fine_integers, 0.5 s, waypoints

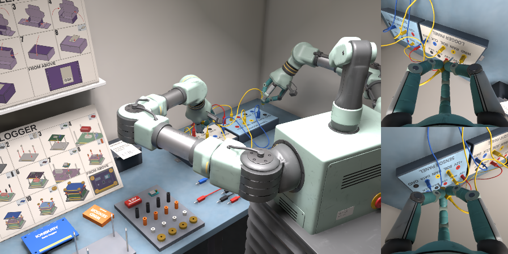R 682 -258 155, 32 41 -86, 42 75 51, 4, tips 0 -6 144, 12 4 145, -11 3 145. L 607 63 155, 41 -38 -83, -67 49 -56, 5, tips 0 8 142, 11 -5 144, -11 -3 144. Base. Camera -603 701 910, 78 -38 -49, -44 -90 0
68150,-25818,15549,7534,27371,7305,394,0,-635,14388,1154,353,14518,-1102,324,14544,60688,6321,15541,-12566,25220,-8048,549,0,818,14183,1144,-479,14384,-1121,-320,14411,0,0,0

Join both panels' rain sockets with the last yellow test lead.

72179,-23989,11436,8749,26100,9543,0,0,78,13990,-421,-217,13639,471,-339,13653,65077,5523,11439,-12381,23841,-10184,0,0,840,14196,-261,-185,13684,471,-298,13610,-2,1,0
